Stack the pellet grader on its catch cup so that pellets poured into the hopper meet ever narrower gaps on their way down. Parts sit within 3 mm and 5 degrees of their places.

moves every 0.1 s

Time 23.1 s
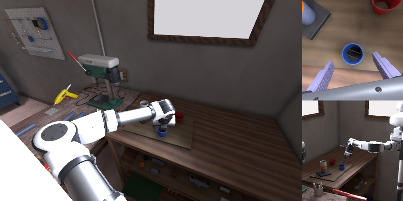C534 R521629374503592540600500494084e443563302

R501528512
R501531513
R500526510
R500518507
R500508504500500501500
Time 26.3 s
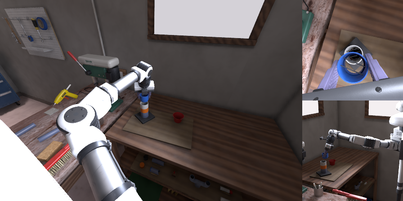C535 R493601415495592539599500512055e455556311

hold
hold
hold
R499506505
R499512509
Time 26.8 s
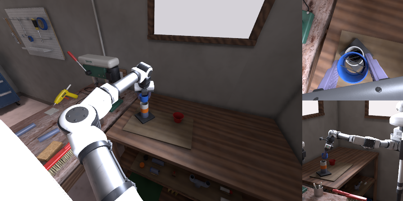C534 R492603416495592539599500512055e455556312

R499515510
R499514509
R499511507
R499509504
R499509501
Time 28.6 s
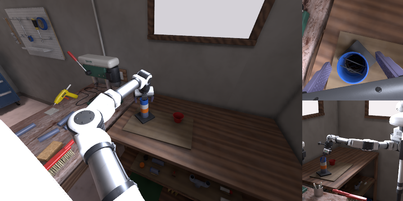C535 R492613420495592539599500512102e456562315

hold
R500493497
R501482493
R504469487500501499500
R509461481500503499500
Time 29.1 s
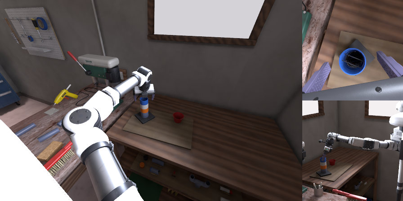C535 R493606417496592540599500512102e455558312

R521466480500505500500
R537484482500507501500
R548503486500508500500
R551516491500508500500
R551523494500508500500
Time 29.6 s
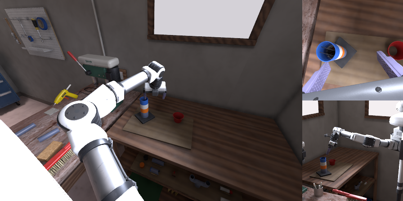C535 R512600408500591540600500499102e457554313

R551524495501508500500
R550525494501508500500
R549526493501508499500
R546529493500507499500
R542532493501507500500
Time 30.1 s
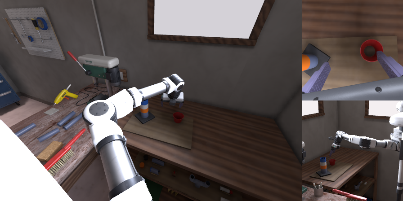C535 R538614405506591541599500485102e466559321

R535530493501507500500
R525525493500505500500
R514516496500503500500
R505508498
hold
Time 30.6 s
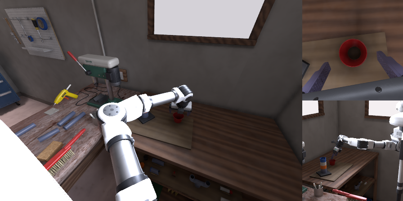C535 R550625402509591541597500477102e471565325

hold
hold
R501509505
R502519509
R503528512
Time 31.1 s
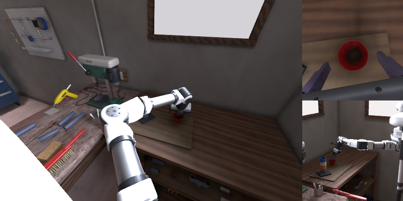C535 R551630405509591541597500477102e473567326

R503530513
R503525511
R502518508
R501509504
R500503501
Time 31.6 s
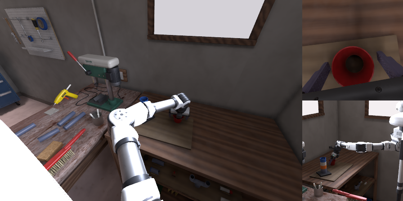C535 R552641409509591541597500477102e477574328

hold
hold
R500500500500500500467
hold
hold
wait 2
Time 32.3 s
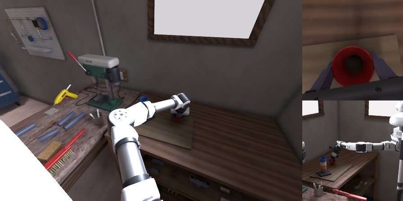C535 R552640409509591541597500477073e477574328

hold
R499498500
R497488500500499500495
R494475500
R483465500500497500500
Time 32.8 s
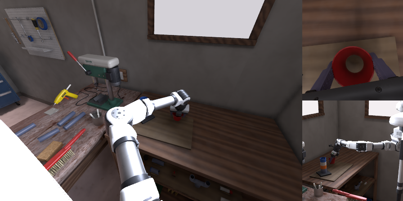C535 R550633409509591541598500478073e475571328

R472460500500494500500
R464460501500492500500
R462461501500493500500
R460462501500493500500
R459462501500493500500
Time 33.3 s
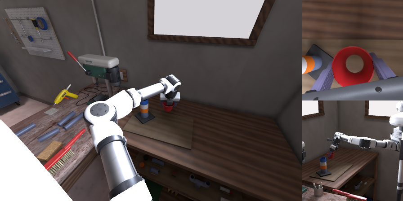C535 R530612409503591542600500492072e465560321

R460463501500493500500
R460463500499493500500
R460463500499493500500
R458464501500493500500
R456471501500493500500
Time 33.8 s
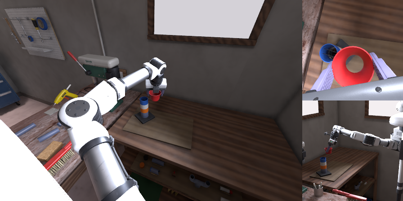C535 R507593410498591542600500504072e458551312

R456481501500493500500
R463495501500494500500
R473505501500496500500e490507494
R486506500
hold
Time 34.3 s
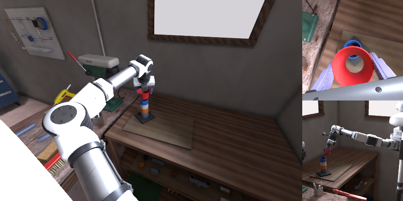C535 R493591410495591542599500512072e452551307

R500500500
hold
R500501502
R499506508
R498512516
R498515520
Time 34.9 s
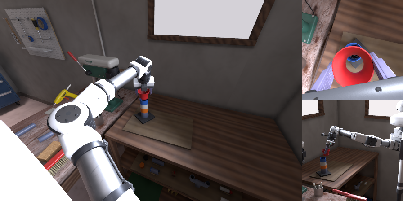C534 R492594414495591542599500512072e454553310

R499514520
R499511514
R499510507
R499508503
R500508501
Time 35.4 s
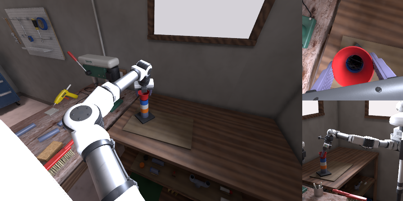C535 R492600420495591542599500512072e457557314

R500508500
R500507500
R499504500
R500502500
hold
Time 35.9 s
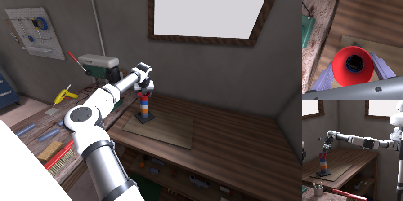C534 R492603420495591542599500512072e456558314

hold
R500501500500500500531
hold
hold
hold
hold
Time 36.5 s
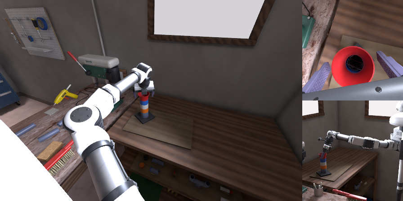C535 R492603420495591542599500512104e456558314

hold
R500495498
R501486494
R501475490
R502467486
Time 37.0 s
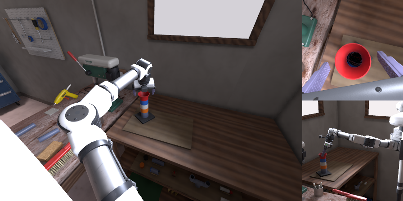C535 R492595417495591542599500512103e456555312

R502462484
R502462484
R502467487
R501475490
R501485493
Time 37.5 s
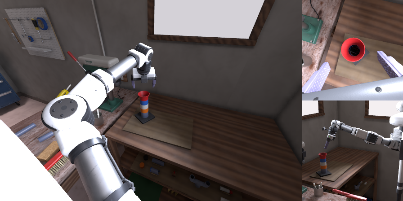C535 R493578410495591542599500512103e455546307

R501494497
hold
hold
hold
hold
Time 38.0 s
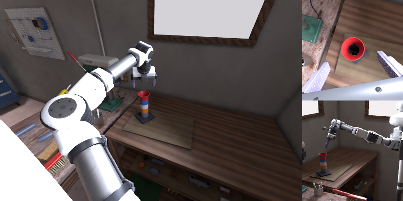C535 R493578409495591542599500512103e455545307

hold
hold
hold
hold
hold
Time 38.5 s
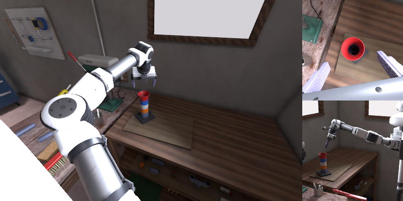C535 R493578409495591542599500512103e455545307

done
